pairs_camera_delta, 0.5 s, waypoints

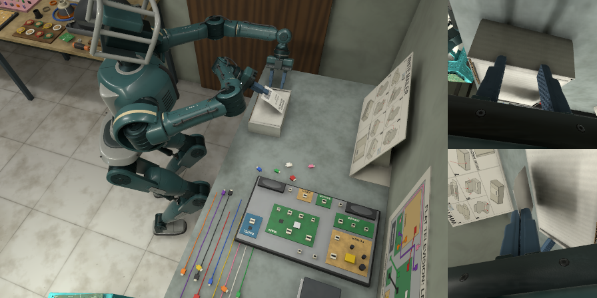R 169 -233 1397, 87 45 21, -41 41 81, 0. L 231 -281 1507, -11 91 39, 95 21 -23, 40. Base. Camera 1876, -7 -58 -81

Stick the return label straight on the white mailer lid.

R: position x=-12 y=+25 z=+46 rotation rx=-0.1 ry=-0.3 rz=-0.3 | L: position x=+1 y=+5 z=+7 rotation rx=+0.7 ry=+0.0 rz=-0.3 grip=-1 | base forward=+0 left=+0 turn_left=+0.0
